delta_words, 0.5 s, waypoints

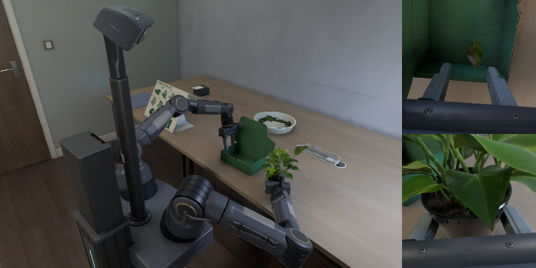R 371 811 1054, 16 24 96, 99 0 -17, 74. L 166 768 1318, 12 98 -13, -73 0 -68, 49. Base. Camera 848, 0 46 89, 100 0 0

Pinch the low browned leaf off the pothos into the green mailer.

R left 2 down 4 away 2 tipleft 1 close 4 L up 9 away 2 tipaway 0 close 3 B500500500
